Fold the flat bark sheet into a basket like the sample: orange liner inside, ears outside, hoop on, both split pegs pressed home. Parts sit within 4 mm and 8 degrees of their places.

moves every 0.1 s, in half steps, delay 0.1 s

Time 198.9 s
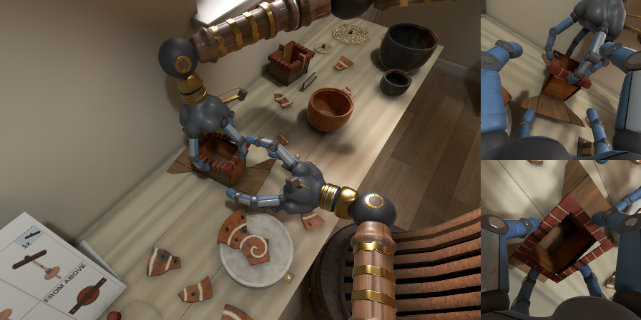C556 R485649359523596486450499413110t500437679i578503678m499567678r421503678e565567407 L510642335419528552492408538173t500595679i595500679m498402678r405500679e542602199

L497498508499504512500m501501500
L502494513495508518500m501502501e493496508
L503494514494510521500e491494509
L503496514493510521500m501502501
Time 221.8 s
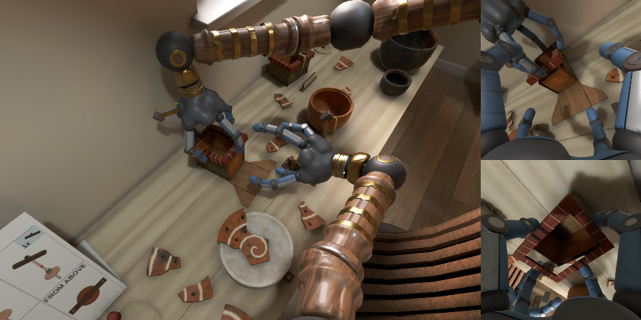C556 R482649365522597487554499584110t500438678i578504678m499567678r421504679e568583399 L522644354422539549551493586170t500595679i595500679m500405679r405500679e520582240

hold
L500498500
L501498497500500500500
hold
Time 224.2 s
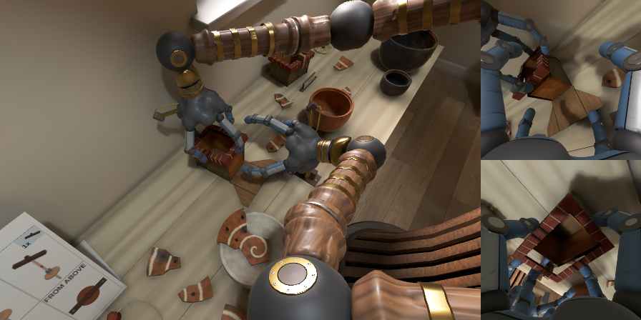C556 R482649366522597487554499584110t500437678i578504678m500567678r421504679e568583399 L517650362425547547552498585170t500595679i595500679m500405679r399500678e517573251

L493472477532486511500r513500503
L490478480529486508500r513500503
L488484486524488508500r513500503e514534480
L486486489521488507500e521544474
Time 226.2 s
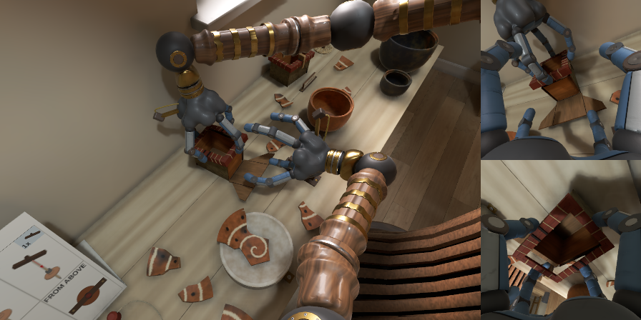C556 R482649365522597487554499584110t500437678i578504678m500567678r421504679e568583399 L516641355417529547540473587170t500595679i595500679m500405679r400498678e522585241

L480494483535482503500r505503502
L480498483534480501500r503503502
L481502485534480501500
L485504483533482499500r495499500
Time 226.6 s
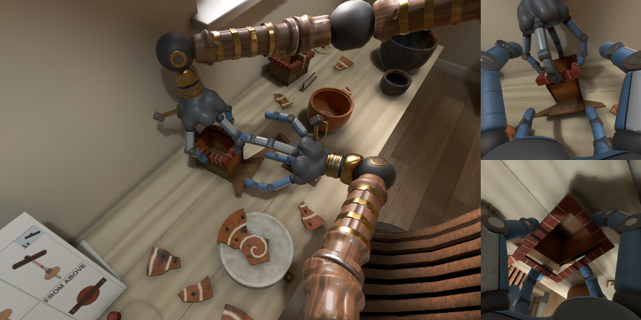C556 R482649365522597487554499584110t500437678i578503678m500567678r421504679e568583399 L513640351413523543529453583170t500595679i595500679m500405679r411503680e526591236

L487508482532484498500r491497499
L489512483531484496500r490496498
L489516483531488496500r488495498
L487520482532494493500r487494498
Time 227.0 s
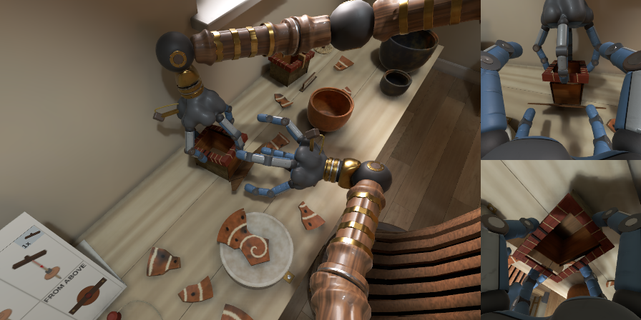C556 R482649365522597487554499584110t500437678i578503678m500567678r421504679e568583399 L511641348409517538517433572170t500595679i595500679m500405679r413505680e531599232

L483522484530502492500r486494498
L480522487526512494500r485493497
L477518494521522497500r484492497
Ri457509492m500453486 L477514498513524498500r483491497
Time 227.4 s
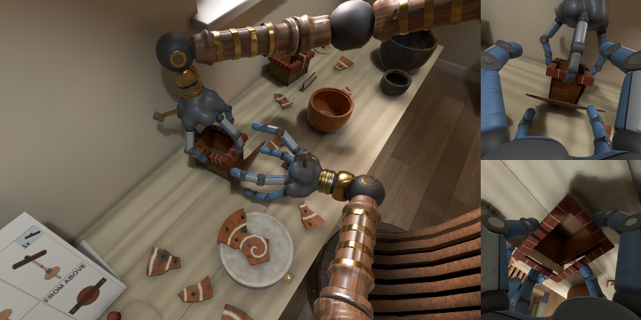C556 R482649365522597487554499584110t500437678i578503678m500567678r421504679e568583399 L508644344412514544513416553170t500595679i595500679m500405679r411505680e533600222

L485510501503514501500r483490496
L494506501499504503500r484490496
Lr486489497
Lr489488498
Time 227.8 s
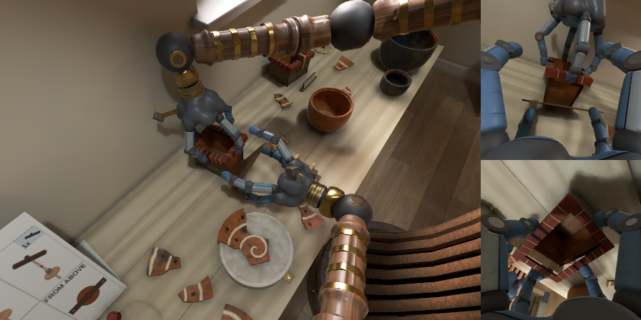C556 R482649365522597487554499584110t500437678i578504678m500567678r421504679e568583399 L506646344419512557518412544170t500595679i595500679m500405679r403504678e530594216

Lr492488499
L497502504495496504500r500494500
Rr546509491 L501498502r507500501
Lr509500502
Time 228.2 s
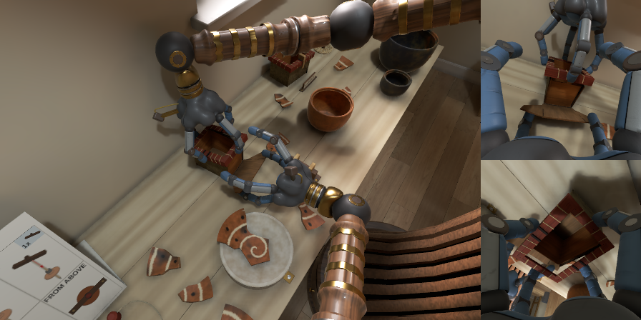C556 R482649365522597487554499584110t500437678i578504678m499567678r421504679e568583399 L505646345418513556518413546171t500595679i595500679m500404679r394494677e530595216

Rr547509490 L504498498501504502500r509501502
L507496496506512504500r507502502
L513496494507518505500r504505501
L516496497504522507500m501502500r501505500
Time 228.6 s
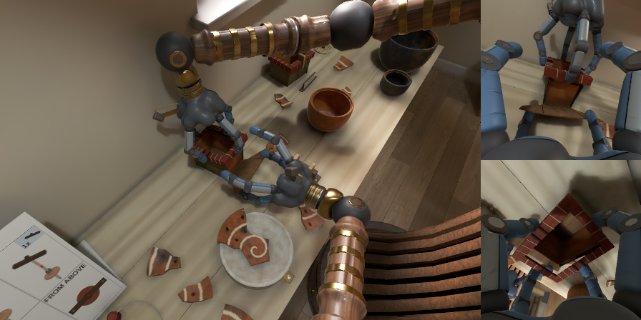C556 R482649365522597487554499584110t500437678i578504678m499567678r421504679e568583399 L506646344420510559521412544171t500595679i595500679m500404679r404495679e530593215

L518494500496522511500
L516494505489518514500
L515496508486516518500
L513498509483514520500
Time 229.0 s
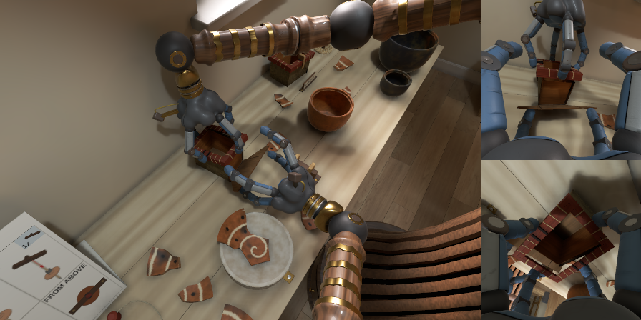C556 R482649365522597487554499584110t500437678i578504678m499567678r421504679e568583399 L509645345429506570534416541170t500595679i595500679m501405679r405500679e526587213

L508498512480508519500m500502501
L504502513483504515500
L501502515488498512500
R506506499 L492504515493486508500
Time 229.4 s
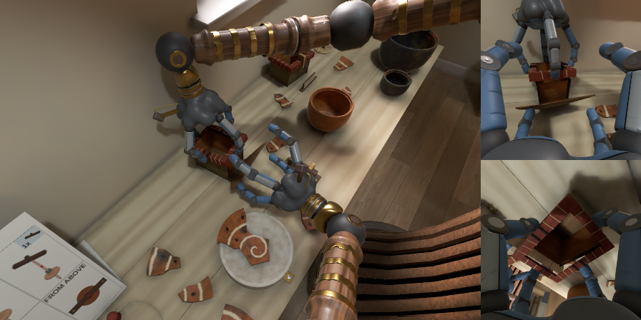C556 R482649365522597487554499584110t500437678i578504678m499567678r421504679e568583399 L511645347434506574548427549169t500595679i595500679m500406679r405500679e522582217

R506502499 L485504514497480504500m499501500
R506500499 L484502512500478500500
Rr548509489 L486502512502480499500
R505498497 L490500507504484500500m500499500
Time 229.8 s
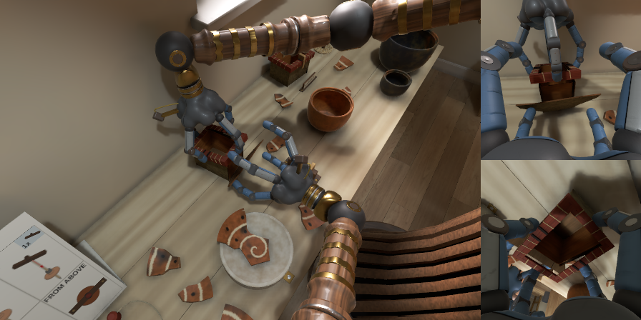C556 R482649365522597487554499584110t500437678i578503678m500567678r421504679e568583399 L508646350424507565543430557168t500595679i595500679m500407679r405500679e525588223

R505496497 L495500503504490500500
R505498497497500499500m499453486r547509490 L498500501m501499500
L500498500500498500500m501499500
hold
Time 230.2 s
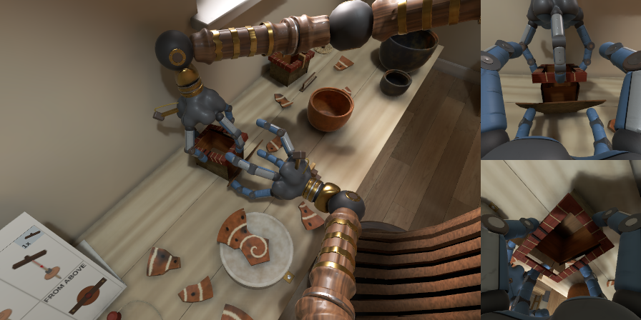C556 R482649365523596486554500584110t500437678i578504678m500567678r421504679e568583399 L506646351419506559538429559169t500595679i595500679m499406679r405500679e527593226

hold
L501498502504494507500t500501500i501500500m501498500r499500500
L502498504505486511500t500507500i507500500m501492499r493500500
L504496503504490507500t500511500i512500500m501485499r488500500
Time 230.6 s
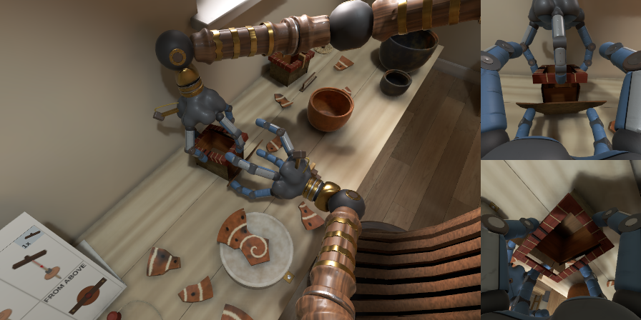C556 R482649365523596486554500584110t500437678i578504678m500567679r421504679e568583399 L505646351418504557538429560170t500595679i595500679m500405679r405500679e528594227

L503494501t500512500i513500500m500481498r487500500
L502490499t500508500m500490500
L502488499t500504500m500499501r496500500
Lm500504501
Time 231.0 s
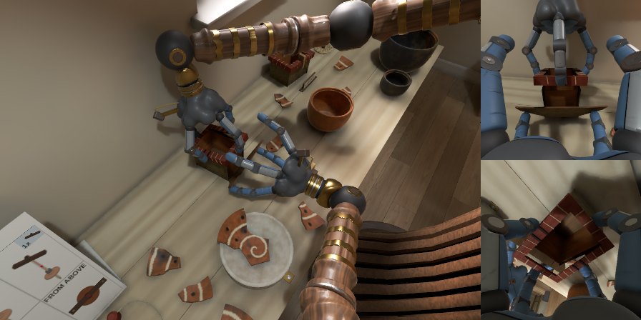C556 R482649365523596486554500584110t500437678i578504678m500567679r421504679e568583399 L506645351415500553537430560195t500608679i609500679m500386678r391500679e530597229

Lm500504501
hold
Lm499502501
L500498500t500497500i497500500m500505500r504500500
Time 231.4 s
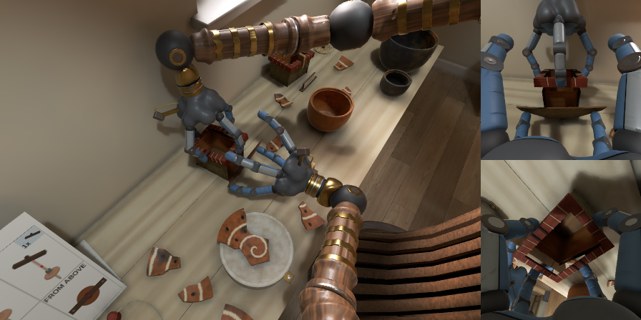C556 R482649365523596486554500584110t500437678i578504678m500567679r421504679e568583399 L506644351415500553537429560195t500610679i610500679m500389679r390500679e529596229

L495498503t500492500i492500500m500510500r509500500
L490498507t500489500i489500500m500512500r512500500
L484498512t500490500i489500500m500512500r512500500
L477500516t500492499i489500499m500512500r512500500
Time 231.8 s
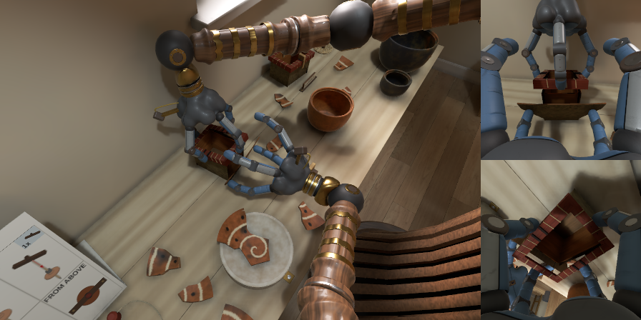C556 R482649365523596486554500584110t500437678i578504678m500567679r421504679e568583399 L504644353415500553537429560180t500600679i600500679m500400679r400500679e529596229

L474506515t500495499i489500499m500512500r512500500
L477510516t500495500i489500500m500513500r512500500
L479508512t500494500i495500500m500506500r505500500
L479504512t500492500i494500500m498507500r506499500
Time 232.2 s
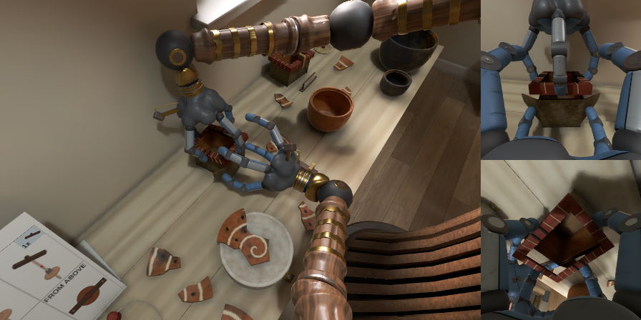C556 R482649365523596486554500584110t500437678i578503678m500567679r421504679e568583399 L498646356415501553537429560161t500592679i587500679m502412678r412501678e529596232

L483502511t500491500m499506501r502499501
Rr549509489 L486500507t500501501i495500501m498507501r507499501
L491500504t500502501i493500501m498510501r510498501
Rm498453486r548509490 L495500503t500502501r511498501
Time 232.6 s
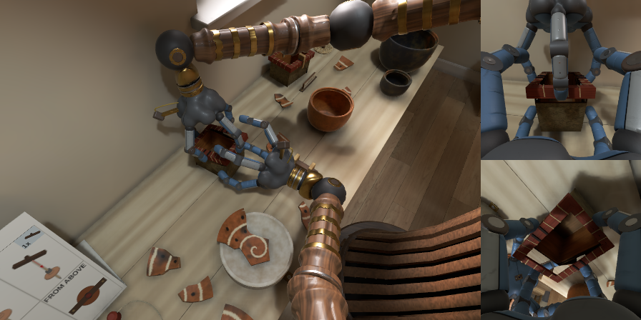C556 R482649365523596486554500584110t500438678i578503678m500567679r421504679e568583399 L495646358415501553537429560151t500586679i582500679m501416678r414502679e528595233

Rr547509490 L495500503t500498500i494500500m499509501r510499501
L495500503t500492500i489500499m499514500r515499500
L497500504t500490500i489500499m499515500r516499500
L497500504t500497499i508500500m497497500r498497500
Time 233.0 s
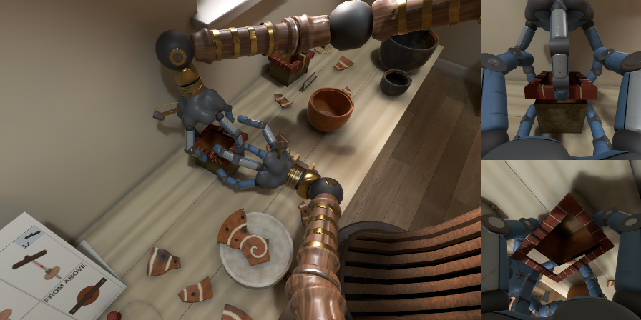C556 R482649365523596486554500584110t500438678i578504678m500567679r421504679e568583399 L494647359415501553537429560141t500583680i572500679m503422679r421503679e529595234

L495502503i512500500m495495500r495496500
Rr548508490 L495502503m494494500r494495500
Rr547509490
Lm497499500r499497500
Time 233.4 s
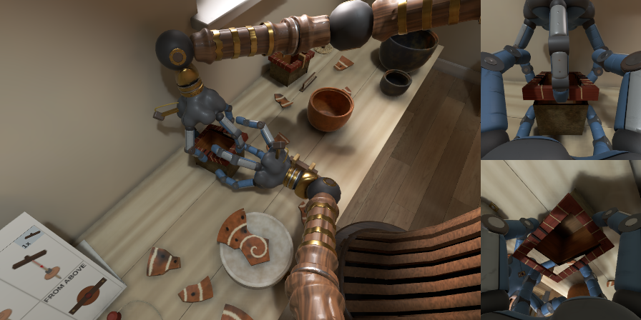C556 R482649365523596486554500584110t500437678i578504678m500567679r421504679e568583399 L493648359415501553537429560145t500581679i580500679m500417679r417500679e529596235

hold
hold
R504502498502500504500 Lm498501500
R505504497507500510500 Lr501498499
R505508497509500513500r546509491 Lm498502500
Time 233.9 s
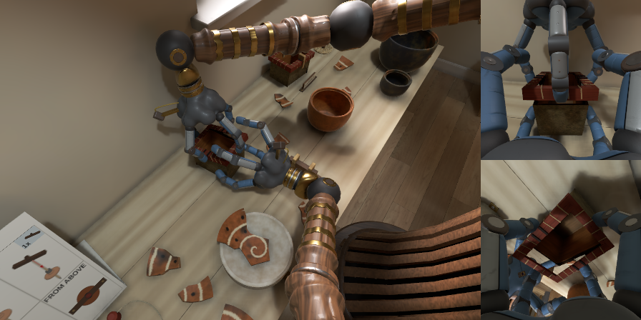C556 R482649365522597486554500584110t500438678i578504678m500567679r421504679e569583400 L493648359415500553538429560146t500581679i581500679m500416679r416500679e529596235

R505508497511498517500 Lr502498499
R505508497511498519500 Lm498503500r502498500
R507510496511498517500
R505508497510498515500 Lm498503501r503498501
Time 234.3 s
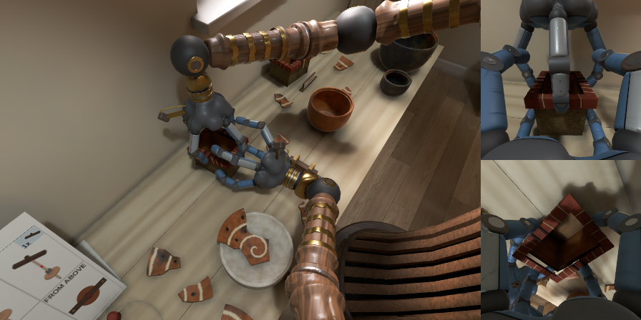C556 R482651365509599494553500585110t500438678i578504678m499567679r421504679e575589404 L493648359415500553538429560145t500581679i581500679m499417679r417500678e529596235

R503504496508500512500
R504502498504500507500 Lm499503501
hold
Lm499504500
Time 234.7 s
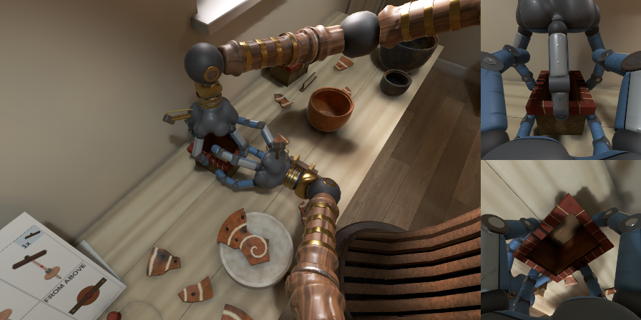C556 R483652365500600500553500585110t500438678i578504678m499567679r421504679e579592405 L493648359415500553538429560145t500581679i581500679m500417679r417500679e529596235

Lr503499500
Lt500504500i504500500m499500500r500499500
L504498498t500509500i510500500m499493500r493499500
L510498493t500512500i513500500m499487500r487499500
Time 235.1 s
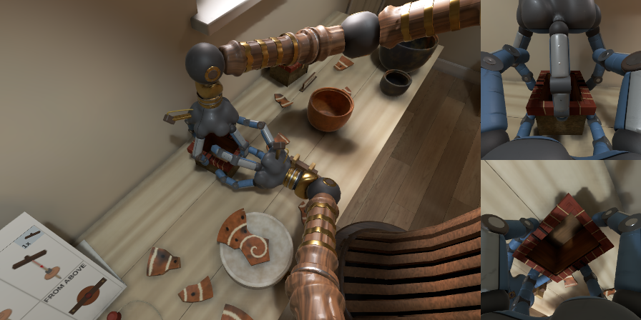C556 R483652365500600500553500585110t500438678i578504678m499567679r421504679e579592406 L493648359415500553537429560147t500584679i583500679m500417679r417500679e529596235

R502500499e494492501 L540494473t500509500m499487500r486499500
L571486454t500505500m500493500r493500500
L585476447497500495500r499501500
R504500498 L581464447495498489500m501501500
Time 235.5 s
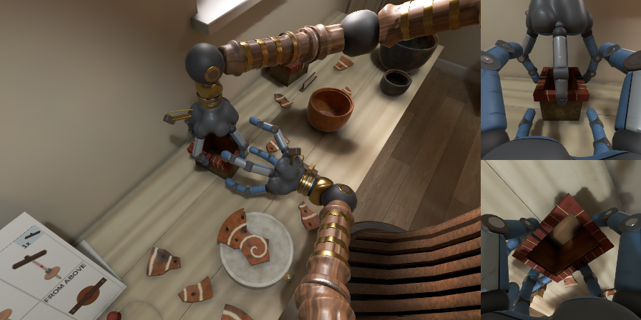C556 R483653365500600500553500585110t500438678i578504678m499567679r421504679e579592406 L504646352415501553537429560170t500594679i594500679m499404679r404499679e530597231

R511500495 L563454447490498485500
R522498489r547509490 L542452444488500479500
R528500484 L505460433489500481500
R531500482 L474472424490500485500
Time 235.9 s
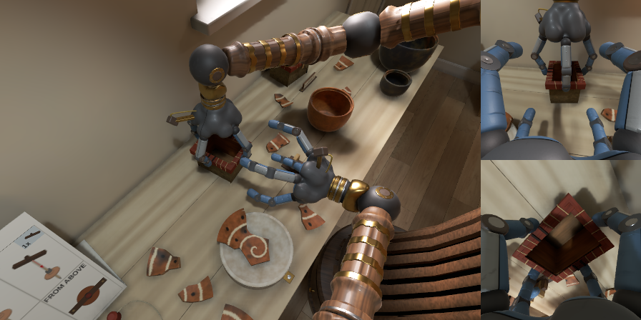C556 R485653364500600500552500585110t500438678i578504678m500567679r421504679e580593406 L515638340417517553527430566170t500595679i594500679m500405679r405500679e528592219

R531500481 L452482416492500488500
R526500485 L442486413493500490500e491424404
R516500492 L439488412493500490500e498420405
R507502496 L439488412492500488500
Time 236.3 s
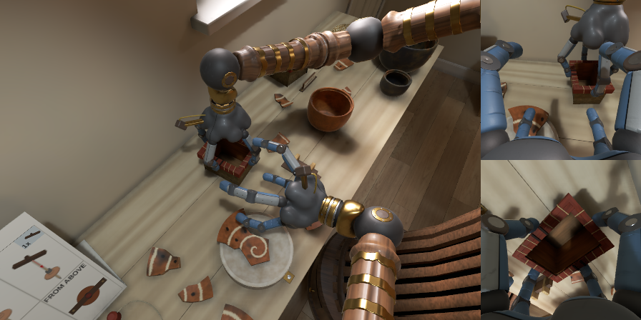C556 R491653360500600500552500585110t500438678i578504678m500567679r421504679e583597407 L504634322419528551521432570170t500595679i594500679m500405679r405500679e525577200

R504504498 L439488412492500488500
L440488414495500489500
R503504501 L440488414493500490500
L440488414493500490500
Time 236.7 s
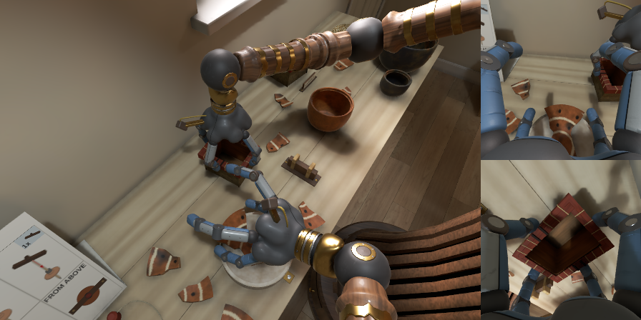C556 R491653360500600500553500585110t500438678i578504678m500567679r421504679e584597407 L491633302422537550516434573170t500595679i594500679m500405679r405500679e526557181

L443486419493500490500e522414445
L448488425493500490500
L461492443494500492500
L473494464496500495500
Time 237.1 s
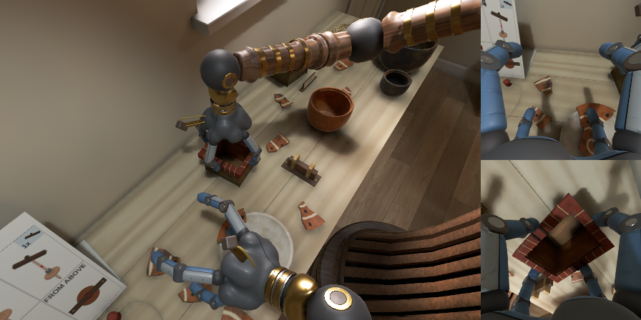C556 R491653360500600500553500585110t500438678i578504678m500567679r421504679e583597407 L478631284425545548511437577170t500595679i595500679m500405679r405500679e531538168

L488494484
hold
L504498503
hold
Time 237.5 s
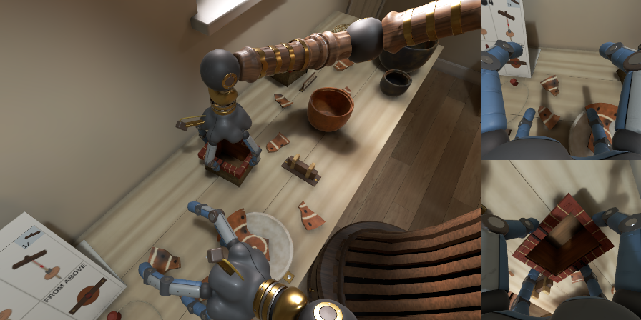C556 R491653360500600500553500585110t500438678i578504678m500567679r421504679e583597407 L476630281425547548510437577170t500595679i595500679m500405679r405500679e533533166

hold
hold
L504498503
L504498505
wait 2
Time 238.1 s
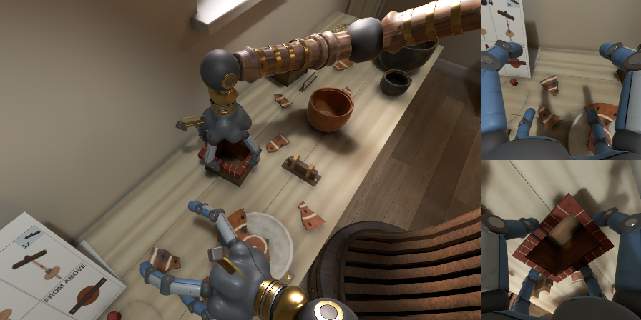C556 R491653360500600500553499585110t500438678i578504678m500567679r421504679e583597407 L476630281425547547510438577170t500595679i595500679m500405679r405500679e533533166

hold
Rt499512499i464504495m498457489r535507497
Rt500499503i489504503m499482500r514504503
Rt500475505i531501500m500509506r471501500
Rt500460501i556498488m500535502r441497484
Rt500460497i562495478m501538499
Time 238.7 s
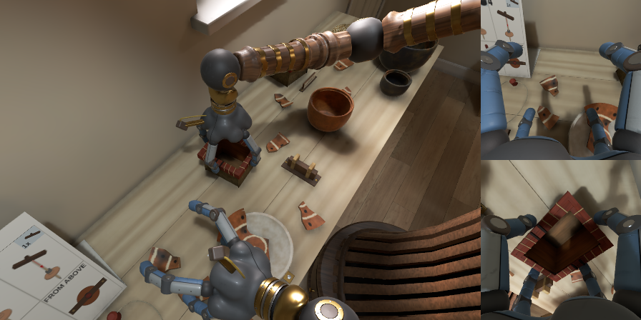C556 R491653360500600500552500585126t500423683i592505681m499569683r409505682e584597407 L476630281425547547510438577170t500595679i595500679m500405679r405500679e532533166

Ri540496479m501529496r466496484
Rt500490497i518498487m500516496r486499490
Rt500497499i507500494r490499492
R503498501i503500497m500505499
